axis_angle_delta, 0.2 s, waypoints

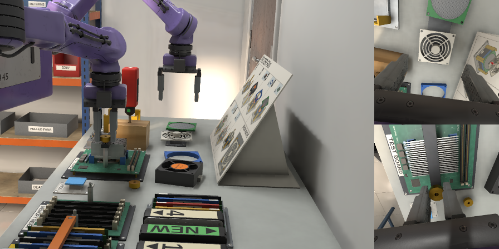R 379 -28 94, 0 0 -100, 94 33 0, 24. L 454 314 136, 0 0 -100, 97 26 0, 94. Base. Camera 869 -1080 415, -26 94 -24, 96 28 4

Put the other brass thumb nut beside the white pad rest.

right position: 0.0 0.0 0.0; rotation: 0.00 0.00 1.00 38.0; gripper: 1.5
left position: 0.0 0.0 0.0
base: 0.0 0.0 0.0
